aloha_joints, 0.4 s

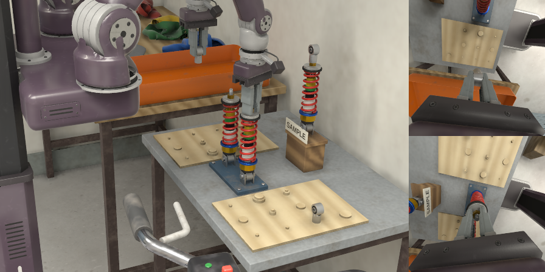R joints -18 37 26 88 0 28 -96, 455 -60 218, 0 0 -100, -92 -39 0, 16. L joints 8 20 36 91 0 34 81, 442 245 278, 0 0 -100, -100 1 0, 18. Torso joints 802. Base. Camera -260 -1369 840, 37 82 -43, 91 -40 1
[0.145, 0.344, 0.627, 1.580, 0.004, 0.585, 1.412, 0.19, -0.315, 0.653, 0.450, 1.542, 0.007, 0.496, -1.668, 0.17, 0.802, 0.000, 0.000, 0.000]

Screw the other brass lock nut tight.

[0.145, 0.345, 0.627, 1.579, 0.004, 0.587, 1.412, 0.00, -0.316, 0.654, 0.452, 1.536, 0.005, 0.498, -0.746, 0.00, 0.802, 0.000, 0.000, 0.000]
